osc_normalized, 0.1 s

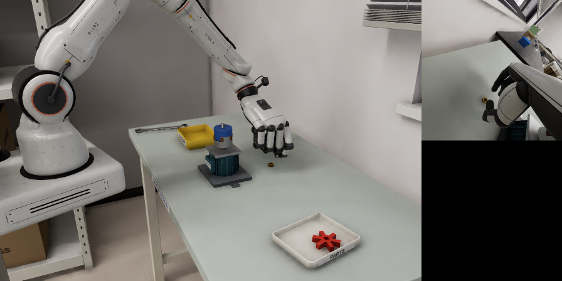R 637 -176 836, -1 -2 -100, -3 -100 2, 15, tips 24 41 155, 24 92 156, 9 62 103, -14 58 90, -30 56 80. Camera -153 -892 1314, 57 73 -37, 78 -62 -4

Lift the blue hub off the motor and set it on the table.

[-0.002, 0.004, 0.039, 0.000, 0.000, 0.000, 0.82, 0.000, 0.007, 0.000, 0.000, 0.000, 0.000, -0.006, 0.001, 0.004, 0.000, 0.000, 0.000, 0.000, 0.000, 0.000]
